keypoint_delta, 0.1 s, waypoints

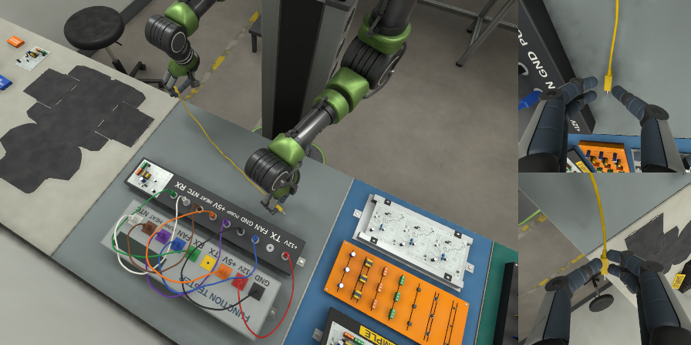R -270 683 610, -42 91 -3, -72 -35 -60, 5, tips 0 -12 144, 12 11 146, -12 10 146. L 47 754 251, -7 98 -18, 73 18 66, 20, tips 0 19 146, 12 -18 146, -12 -18 147. Base. Camera 796, -1 91 42, 100 1 0

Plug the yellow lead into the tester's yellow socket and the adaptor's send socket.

R500500500497497497504501503t500520490i500479490m500480490 L495512498505499502513504507t500500500i500499500m500500500 B500500500
